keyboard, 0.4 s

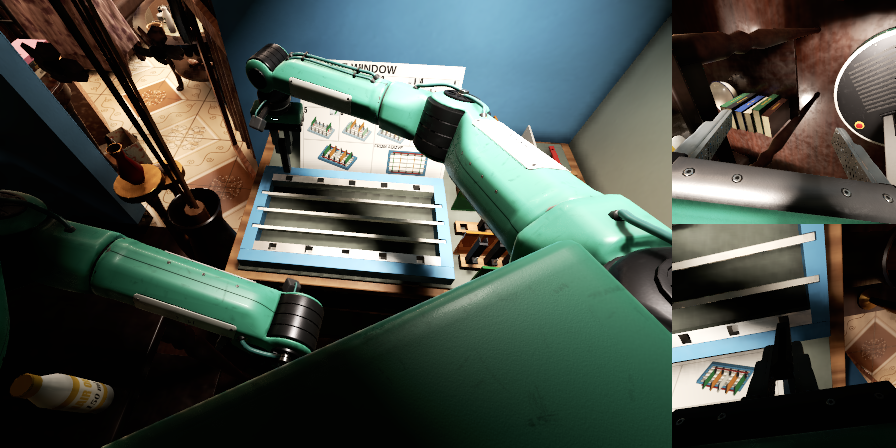R -131 557 613, 0 100 0, -99 0 11, 17. L -157 623 123, -48 88 -3, 82 44 -36, 110. Base. Head -24 56. Camera 713, 0 83 56, 100 0 0

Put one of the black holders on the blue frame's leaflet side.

R> f1 x17 L> d1
